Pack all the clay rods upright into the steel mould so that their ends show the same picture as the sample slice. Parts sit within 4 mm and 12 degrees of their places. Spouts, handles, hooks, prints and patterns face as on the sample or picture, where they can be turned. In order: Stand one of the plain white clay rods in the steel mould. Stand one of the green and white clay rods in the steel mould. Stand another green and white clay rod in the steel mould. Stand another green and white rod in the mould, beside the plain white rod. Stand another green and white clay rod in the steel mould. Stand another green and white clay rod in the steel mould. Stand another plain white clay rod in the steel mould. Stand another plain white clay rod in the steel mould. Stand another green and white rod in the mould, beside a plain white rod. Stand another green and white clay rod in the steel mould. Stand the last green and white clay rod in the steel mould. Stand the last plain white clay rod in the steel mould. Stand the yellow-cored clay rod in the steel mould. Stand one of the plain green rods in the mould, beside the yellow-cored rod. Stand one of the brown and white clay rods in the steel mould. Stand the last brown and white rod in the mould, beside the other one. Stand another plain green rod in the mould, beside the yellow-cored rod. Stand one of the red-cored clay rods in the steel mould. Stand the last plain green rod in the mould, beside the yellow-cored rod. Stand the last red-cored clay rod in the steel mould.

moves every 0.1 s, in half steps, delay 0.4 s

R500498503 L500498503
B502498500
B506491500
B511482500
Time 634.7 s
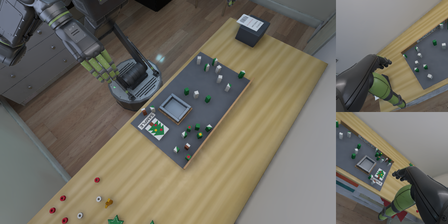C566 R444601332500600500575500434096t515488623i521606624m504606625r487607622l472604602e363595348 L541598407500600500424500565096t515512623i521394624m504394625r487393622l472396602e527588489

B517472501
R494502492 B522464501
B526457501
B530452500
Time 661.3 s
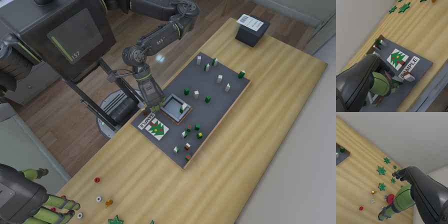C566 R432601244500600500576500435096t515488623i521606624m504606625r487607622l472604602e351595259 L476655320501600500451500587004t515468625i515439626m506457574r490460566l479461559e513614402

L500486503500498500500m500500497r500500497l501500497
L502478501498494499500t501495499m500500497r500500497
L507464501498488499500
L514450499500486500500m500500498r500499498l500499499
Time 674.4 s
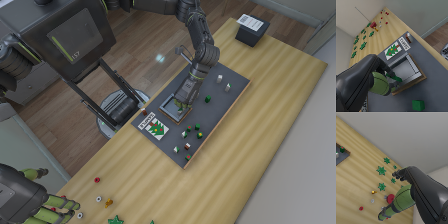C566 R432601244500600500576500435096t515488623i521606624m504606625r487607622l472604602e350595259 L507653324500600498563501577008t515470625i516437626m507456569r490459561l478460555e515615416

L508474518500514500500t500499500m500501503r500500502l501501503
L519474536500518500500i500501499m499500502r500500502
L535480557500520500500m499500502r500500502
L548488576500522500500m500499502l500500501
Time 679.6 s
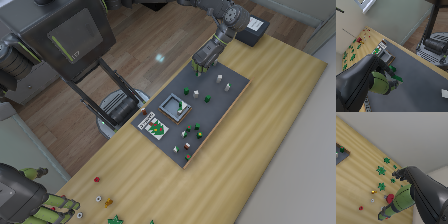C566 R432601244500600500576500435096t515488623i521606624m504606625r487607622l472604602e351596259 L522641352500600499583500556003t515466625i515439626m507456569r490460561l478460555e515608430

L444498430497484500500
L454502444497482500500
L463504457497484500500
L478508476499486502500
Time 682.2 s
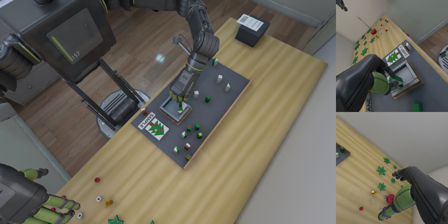C566 R432601244500600500576500435096t515488623i521606624m504606625r487607622l472604602e350595259 L504647327499600498567503575003t515466625i515439626m507456569r490460561l478460555e515612417

hold
hold
L500498503
hold
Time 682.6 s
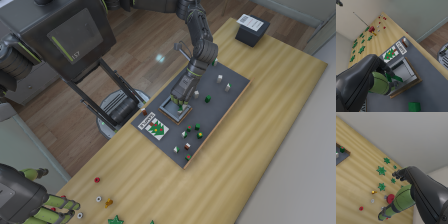C566 R432601244500600500576500435096t515488623i521606624m504606625r487607622l472604602e350595259 L504652327499600498567503574003t515466625i515439626m507456569r490460561l478460555e515614418

Lt500497499i501504499r500499500
L499500502t500499500i500501500r500499500
L499502502t500501500i500499500r500501500
Lt500503500i499497500r500501500
Lt500504500i499495500
hold
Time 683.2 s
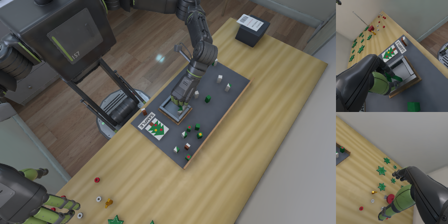C566 R432601244500600500576500435096t515488623i521606624m504606625r487607622l472604602e350595259 L504653327499600498567503575004t515467625i516439626m507456569r490459561l478460555e515615418

L500494503i500499500m500500502r500500502l500500502
L500486503500504500500l501501503
L500480506500508500500r500500502
L510476516500512500500m499500502r500500502l501501502
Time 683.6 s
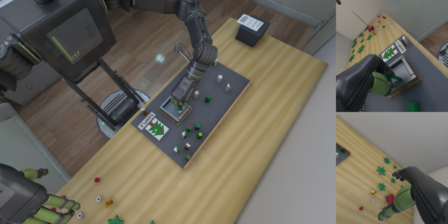C566 R432601244500600500576500435096t515488623i521606624m504606625r487607622l472604602e350595259 L504654327499600498567502575009t515470625i515435626m507456569r490460561l478460555e515615418

L523476531500514500500m499500502r500500502
L542480552500516500500m500500502r500500502l500500501
L555488571500516500500m500500502
L567494585500516500500m500500502e500488545
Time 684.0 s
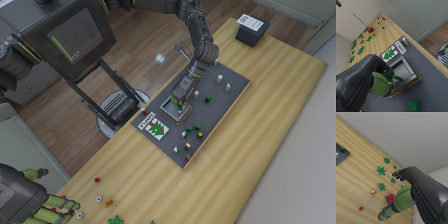C566 R432601244500600500576500435096t515488623i521606624m504606625r487607622l472604602e350595259 L505651327499600498570502572010t515471625i515435626m507456571r490460564l479461558e515614417

L573498593501516498500e499486547
L576500595501516498500e500488537
L576502595501518498500e498492530
L576502595501518498500e497490524
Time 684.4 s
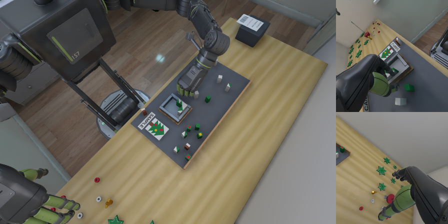C566 R432601244500600500576500435096t515488623i521606624m504606625r487607622l472604602e350595259 L515648339499600498578502563010t515471625i515435626m506457573r490460566l479461559e515612425

L573506593501516498500
L568508586501516498500
L559508575501518498500
L547508559501518498500
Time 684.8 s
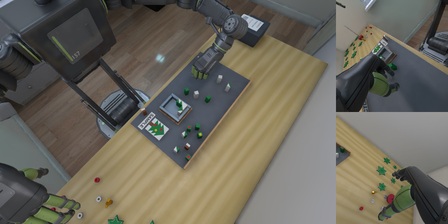C566 R432601244500600500576500435096t515488623i521606624m504606625r487607622l472604602e350595259 L531648360499600498585502553010t515471625i515435626m506457574r490460566l479461559e515609433

L536508544501516498500
L522506530501514498500
L511504518501512498500
hold
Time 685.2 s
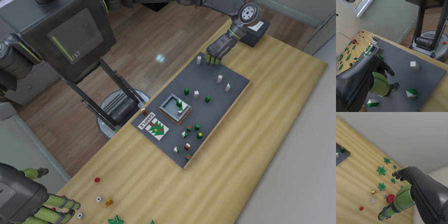C566 R432601244500600500576500435096t515488623i521606624m504606625r487607622l472604602e350595259 L546650377499600498591502542010t515471625i515435626m506457574r490460566l479461559e515608433

L499500502
hold
hold
hold
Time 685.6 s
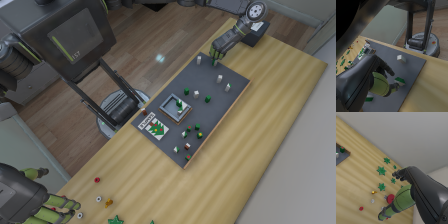C566 R432601244500600500576500435096t515488623i521606624m504606625r487607622l472604602e350595259 L550652383499600498594501533010t515471625i515435626m506457574r490460566l479461559e515608431

hold
L497498497
hold
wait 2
L497506500
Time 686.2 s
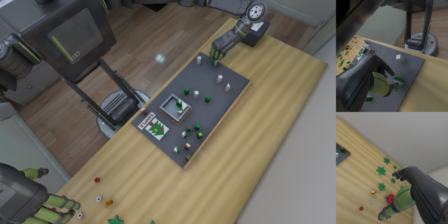C566 R432601244500600500576500435096t515488623i521606624m504606625r487607622l472604602e350595259 L550652383500600499594501533010t515471625i515435626m506457574r490460566l479461559e515608431

L497512500500498497500
L497512500
L499508502
L499504502
hold
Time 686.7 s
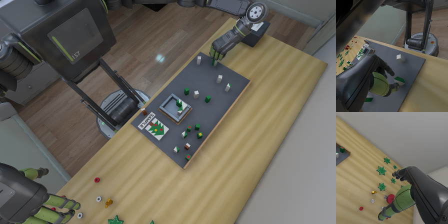C566 R432601244500600500576500435096t515488623i521606624m504606625r487607622l472604602e350595259 L550653382500600499594501533010t515471625i515435626m506457574r490460566l479461559e515609431

hold
L497502500t500493500i501507500
L497504500
Lt500493499i501507499
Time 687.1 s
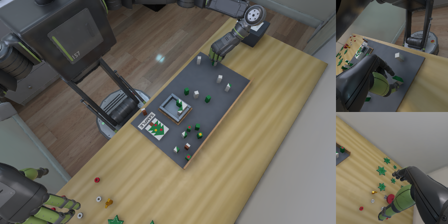C566 R432601244500600500576500435096t515488623i521606624m504606625r487607622l472604602e350595259 L550655382501600498594500534010t515471625i515435626m506457574r490460566l479461559e515609431

L499500502t500497499
L499498502t500494498i500506498m500500498r500499498l500500498
L499492502m500500497r500500497
L499486502500496500500m500500497r500500497l501500497
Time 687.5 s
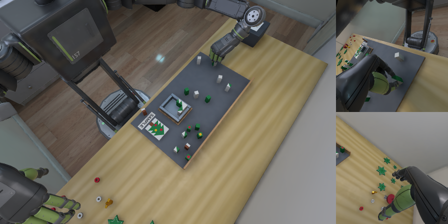C566 R432601244500600500576500435096t515488623i521606624m504606625r487607622l472604602e350595259 L550656382501600498594500534004t515467625i516439626m506457574r490460566l479461559e515610431

L496480499500492500500m500500497r500499497l501499498
L487470491500488500500
L474460478500486500500e498486517
L459458459500484500500m500500498l500500499e497484519
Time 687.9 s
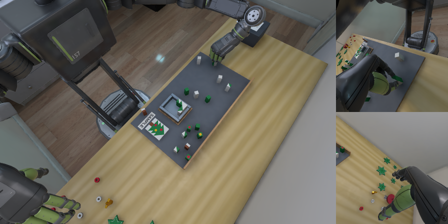C566 R432601244500600500576500435096t515488623i521606624m504606625r487607622l472604602e350595259 L550655382501600499594500535004t515467625i515440626m506456572r490460563l479461557e515609431

L442460442499482502500e498496511
L427466426499482502500e498502506
L416472414500484500500e501500493
L412476410500484500500
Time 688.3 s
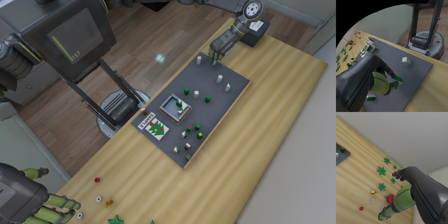C566 R432601244500600500576500435096t515488623i521606624m504606625r487607622l472604602e350595259 L544646375501600499589500546004t515467625i515440626m506456569r490459561l479460555e515607435

L410480408499484502500
L410486408499482502500
L412490410499482502500
L422494419497484500500e504498456
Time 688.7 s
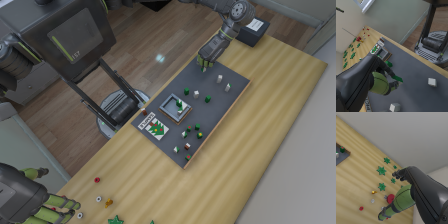C566 R432601244500600500576500435096t515488623i521606624m504606625r487607622l472604602e350595259 L526641357501600499583499556004t515467625i515440626m506456568r490459561l479460555e515607434

L433498431497484500500
L447502446498482499500
L459506462500484500500
L474506478499486502500
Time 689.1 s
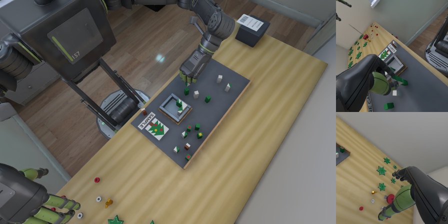C566 R432601244500600500576500435096t515488623i521606624m504606625r487607622l472604602e351595259 L510639340501600499576500565004t515467625i515440626m506456568r490459561l479460555e516608425

L488506489499488502500
L497504497
hold
L500498503498500499500
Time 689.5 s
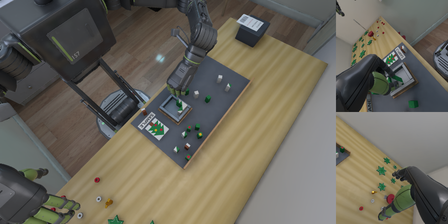C566 R432601244500600500576500435096t515488623i521606624m504606625r487607622l472604602e350595259 L500641330501600499568500573004t515467625i515440626m506456568r490459561l479460555e516609420

L500498503
hold
hold
hold
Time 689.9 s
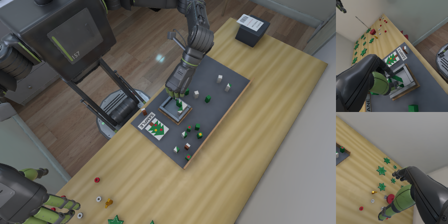C566 R432601244500600500576500435096t515488623i521606624m504606625r487607622l472604602e350595259 L500641330501600499566500575004t515467625i515440626m506456568r490459561l479460555e516609420

hold
L500498506
hold
L500498503
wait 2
L499500502499498502500
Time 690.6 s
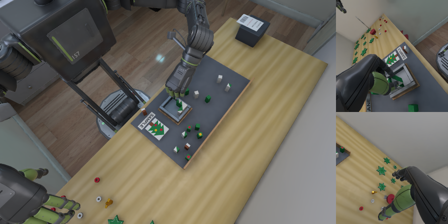C566 R432601244500600500576500435096t515488623i521606624m504606625r487607622l472604602e350595259 L500641330501600499566500576004t515467625i515440626m506456568r490459561l479460555e516609420

L500502500497498503500
L500508500
L499516502499500502500
L500524503
L503528503
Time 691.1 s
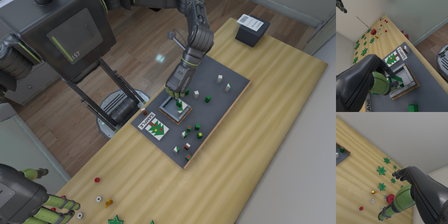C566 R432601244500600500576500435096t515488623i521606624m504606625r487607622l472604602e350595259 L500642330500600498565501576004t515467625i515440626m506456568r490459561l479460555e516609421

L504530501
L503530500
L502524501
L500518503
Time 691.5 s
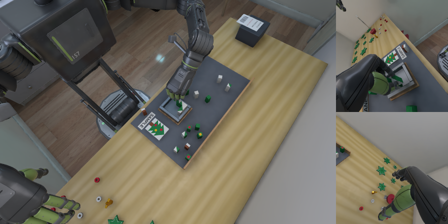C566 R432601244500600500576500435096t515488623i521606624m504606625r487607622l472604602e350595259 L501647329500600497565502576004t515467625i515440626m506456568r490459561l479460555e515612421

L500508503
hold
hold
L499500502t501497499i501503499
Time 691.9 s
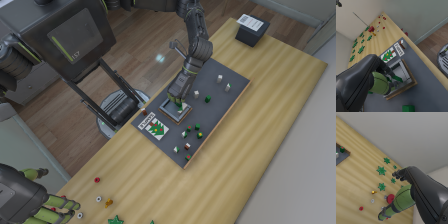C566 R432601244500600500576500435096t515488623i521606624m504606625r487607622l472604602e350595259 L501653329499600497565502576004t515467625i515440626m506456568r490459561l479460555e515615421

L499502502t499500500i500501500
L500502503t500502500i500498500
L500500503t500504500i499496500
L500496503t500505500i499495500m500500502r500500501l500500501
L499494502t500503500i499496500m500501503r500500502l500500502
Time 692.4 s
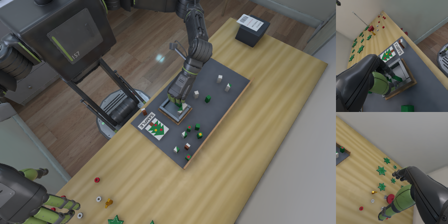C566 R432601244500600500576500435096t515488623i521606624m504606625r487607622l472604602e350595259 L501653329500600497565502576005t515467625i516439626m506456568r490459561l479460555e515615421

L499488502500504500500i500499500m500501503
L502482504500508500500m500500502r500500502l500500502
L516476509501516498500t500499500m500500502r500500502l500500502
L531474513501526498500m500500502r500500502e503480484
